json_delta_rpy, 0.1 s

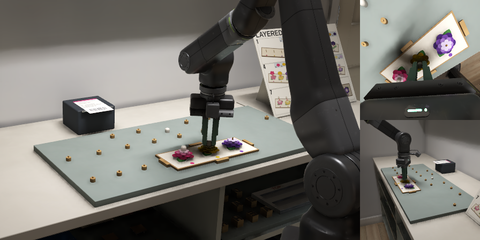R 400 -343 57, 0 0 -100, -96 -29 0, 13. Base. Camera 119 992 597, 25 -91 -34, -96 -28 5

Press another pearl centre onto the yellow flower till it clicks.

{"arm": {"grip": 0.23}}
